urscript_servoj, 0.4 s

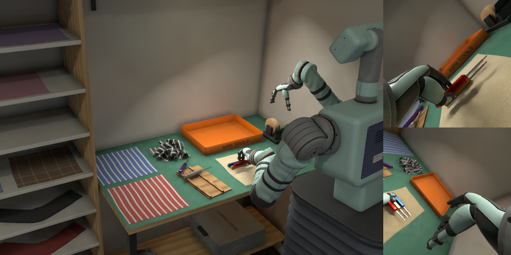R joints 47 27 -15 116 83 -146 95, 504 -169 289, 0 0 -100, 100 0 0, 81, tips 13 -10 103, 18 89 104, 3 90 105. L joints 28 5 -43 79 -20 -56 78, 538 -12 37, 46 -6 -88, -88 11 -47, 11, tips 13 -27 104, 17 -50 105, 3 -50 105. Torso joints 284. Base. Camera -649 1158 1013, 72 -53 -44, -59 -81 2
servoj([0.8190, 0.4799, -0.2636, 2.0250, 1.4544, -2.5411, 1.6640]) # right
rq_move(0) # right
set_thumb([0.013, -0.010, 0.103]) # right
set_index([0.018, 0.089, 0.104]) # right
set_middle([0.003, 0.090, 0.105]) # right
servoj([0.4873, 0.0876, -0.7587, 1.3787, -0.3492, -0.9769, 1.3679]) # left
rq_move(220) # left
set_thumb([0.013, -0.027, 0.104]) # left
set_index([0.017, -0.050, 0.105]) # left
set_middle([0.003, -0.050, 0.105]) # left
set_torso([0.284])
set_base([0.000, 0.000, 0.0000])

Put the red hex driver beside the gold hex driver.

servoj([0.8208, 0.4811, -0.2633, 2.0262, 1.4593, -2.5448, 1.6683]) # right
servoj([0.4958, 0.0944, -0.7845, 1.3352, -0.3804, -0.9517, 1.4209]) # left
rq_move(255) # left
set_thumb([0.014, -0.044, 0.098]) # left
set_index([0.017, -0.040, 0.101]) # left
set_middle([0.004, -0.045, 0.103]) # left
